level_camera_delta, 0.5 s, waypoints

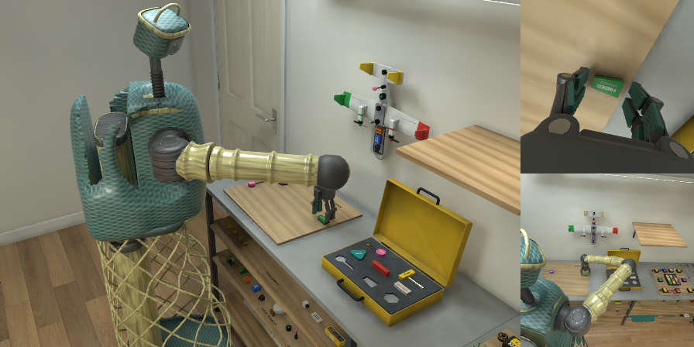R 254 1133 1789, 0 100 -1, 58 -1 -81, 68. Base. Camera 1188, -1 46 89, 100 2 0

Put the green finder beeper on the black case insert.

R500516500500500500500 B500500500
